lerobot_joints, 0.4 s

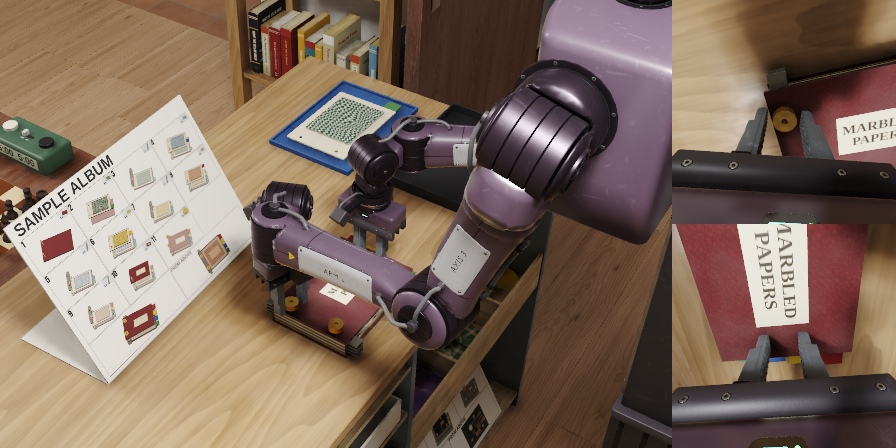R joints 9 -2 -23 79 -40 -87 -27, 431 -31 50, 0 0 -100, 100 0 0, 30. L joints 14 3 -7 74 -61 -85 -131, 477 144 54, 0 0 -100, -31 -95 0, 35. Torso joints 927. Base. Camera -226 1040 1204, 43 -63 -65, -83 -56 0
{"right_j1.pos": 8.7, "right_j2.pos": -1.5, "right_j3.pos": -23.2, "right_j4.pos": 79.2, "right_j5.pos": -40.1, "right_j6.pos": -86.9, "right_j7.pos": -26.5, "right_grip.pos": 28, "left_j1.pos": 13.9, "left_j2.pos": 3.1, "left_j3.pos": -7.0, "left_j4.pos": 74.2, "left_j5.pos": -60.6, "left_j6.pos": -84.9, "left_j7.pos": -131.3, "left_grip.pos": 32, "t1.pos": 927.2, "forward.pos": 0.0, "left.pos": 0.0, "turn_left.pos": 0.0}

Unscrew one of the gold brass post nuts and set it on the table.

{"right_j1.pos": 8.8, "right_j2.pos": -1.3, "right_j3.pos": -23.5, "right_j4.pos": 78.7, "right_j5.pos": -39.9, "right_j6.pos": -86.4, "right_j7.pos": -26.5, "right_grip.pos": 27, "left_j1.pos": 14.0, "left_j2.pos": 3.1, "left_j3.pos": -6.9, "left_j4.pos": 74.2, "left_j5.pos": -60.7, "left_j6.pos": -85.0, "left_j7.pos": -131.4, "left_grip.pos": 0, "t1.pos": 926.9, "forward.pos": 0.1, "left.pos": 0.0, "turn_left.pos": 0.0}
